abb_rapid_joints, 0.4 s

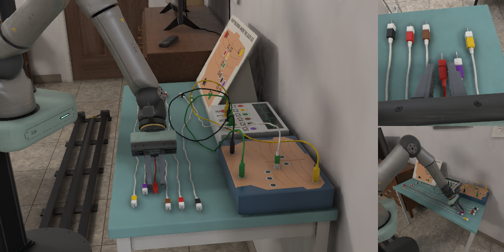R joints 0 45 4 108 -92 42 -39, 619 -113 22, 39 -62 -68, -84 -53 0, 19. Torso joints 444. Base. Camera 1130 -918 567, -42 82 -39, 89 45 -3
MoveAbsJ [0.0,44.9,3.7,108.1,-92.1,42.0,-38.8], vmax, fine, tool0;
g_MoveTo 18.9;
Set_torso [443.6];
Set_base [0.0,0.0,0.0];

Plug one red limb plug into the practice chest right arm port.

MoveAbsJ [-0.1,45.0,3.6,108.2,-92.5,41.9,-38.3], vmax, fine, tool0;
Set_base [-0.1,0.2,0.0];
